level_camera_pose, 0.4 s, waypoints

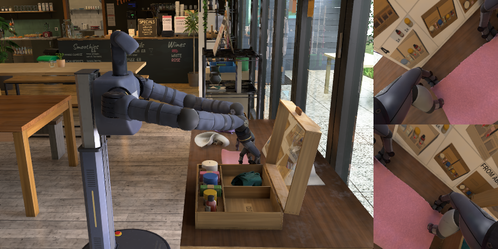R 271 717 1624, -32 95 -1, 95 32 4, 36, tips 15 21 124, 24 73 125, 6 72 125, -10 40 66, -21 39 59. L 283 717 1837, -32 95 5, -94 -33 13, 35, tips 15 -22 125, 24 -72 125, 6 -72 125, -10 -40 66, -22 -39 60. Base. Camera 743, 0 30 95, 100 2 0
R568679656468595499595532504036t500500500i500500500m500500500r500500500l500500500 L571679709468595505406467513035t500500500i500500500m500500500r500500500l500500500 B500500500

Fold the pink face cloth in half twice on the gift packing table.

R568679656469595499595531504025t500507500i500494500m500493500r500500499l501500500 L571679709469595505406469513022t500492500i500506500m500507500
